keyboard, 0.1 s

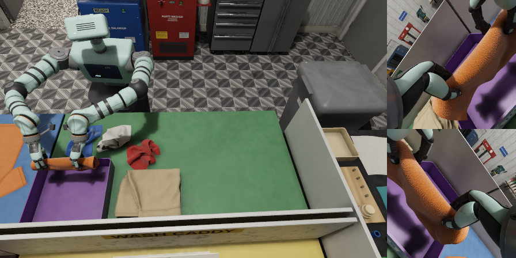R -609 961 474, 1 100 -7, 22 -7 -97, 19, tips 13 23 105, 17 55 106, 3 55 106. L -459 962 483, 1 100 -7, 9 7 99, 19, tips 13 -24 105, 18 -54 106, 3 -56 105. Base. Camera 1953, 4 81 58, 100 -5 0

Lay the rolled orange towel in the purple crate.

R> f6 s3 x15 L> d1 f7 s3 x15
